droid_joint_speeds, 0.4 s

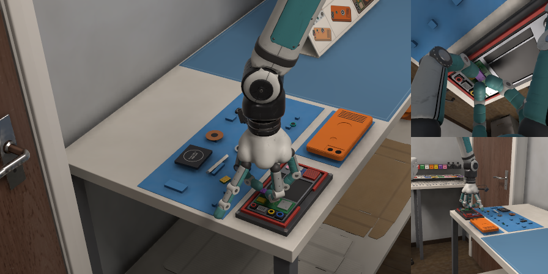R joints -35 48 108 0 24 -154, 460 283 31, 0 -1 -100, -99 -17 0, 16, tips 0 -15 133, 108 -35 134, 10 13 134, -10 14 133, -110 -35 132. Torso joints 818. Base. Camera -211 1068 874, 60 -57 -57, -72 -69 -6

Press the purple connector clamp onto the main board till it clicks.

[-0.01, 0.03, -0.03, -0.07, 0.02, 0.01, 0.99, 0.000, 0.000, 0.000, 0.000, 0.000, 0.000, 0.000, 0.000, 0.000, 0.000, 0.000, 0.000, 0.000, 0.000, 0.000, 0.000, 0.000, 0.000, 0.000]
